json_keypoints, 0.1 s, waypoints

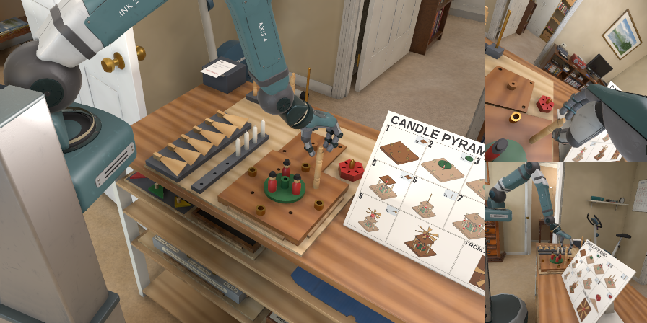R 476 -378 162, 9 -9 -99, 72 -68 13, 29, tips 15 25 124, 24 68 125, 6 68 125. Base. Camera -418 -545 843, 72 30 -63, 38 -92 -1
{"arm": {"points": [465.4, -367.1, 281.1, 458.7, -361.6, 159.0, 493.7, -394.7, 165.2], "thumb": [15.3, 24.7, 124.4], "index": [23.6, 68.2, 125.1], "middle": [6.3, 68.3, 125.0]}, "base": [0.0, 0.0, 0.000]}

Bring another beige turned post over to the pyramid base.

{"arm": {"points": [476.1, -360.7, 315.0, 469.2, -355.3, 192.9, 504.1, -388.5, 199.1], "thumb": [15.4, 24.8, 124.4], "index": [23.5, 68.1, 125.1], "middle": [6.3, 69.1, 125.0]}}
